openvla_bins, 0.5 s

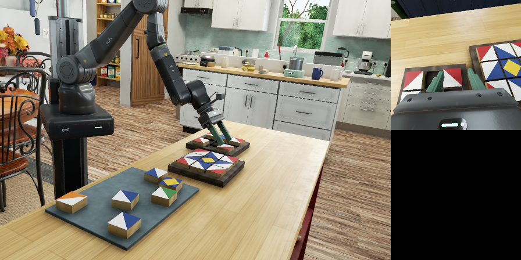R 111 38 1163, 51 85 -11, -51 20 -84, 58. Base. Camera 422, 8 -96 -28

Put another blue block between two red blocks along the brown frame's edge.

70 128 53 145 120 154 134 128 128 128
